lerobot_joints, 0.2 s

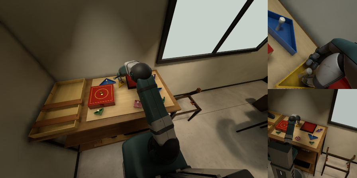R joints -11 48 81 14 0, 734 144 66, 0 0 -100, 98 18 0, 23, tips 15 27 125, 24 65 125, 6 66 125. Torso joints 581. Base. Camera 16 156 731, 64 -14 -75, -22 -98 0
{"j1.pos": -10.8, "j2.pos": 47.5, "j3.pos": 81.3, "j4.pos": 14.1, "j5.pos": 0.2, "grip.pos": 24, "thumb_x.pos": 14.9, "thumb_y.pos": 27.0, "thumb_z.pos": 124.5, "index_x.pos": 24.4, "index_y.pos": 64.9, "index_z.pos": 125.3, "middle_x.pos": 6.2, "middle_y.pos": 66.1, "middle_z.pos": 125.0, "t1.pos": 581.4, "forward.pos": 0.0, "left.pos": 0.0, "turn_left.pos": 0.0}

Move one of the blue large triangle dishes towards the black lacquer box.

{"j1.pos": -10.8, "j2.pos": 47.5, "j3.pos": 81.2, "j4.pos": 14.1, "j5.pos": 0.2, "grip.pos": 24, "thumb_x.pos": 14.8, "thumb_y.pos": 27.7, "thumb_z.pos": 124.3, "index_x.pos": 24.1, "index_y.pos": 66.4, "index_z.pos": 125.0, "middle_x.pos": 6.2, "middle_y.pos": 66.3, "middle_z.pos": 124.8, "t1.pos": 581.4, "forward.pos": 0.0, "left.pos": 0.0, "turn_left.pos": 0.0}
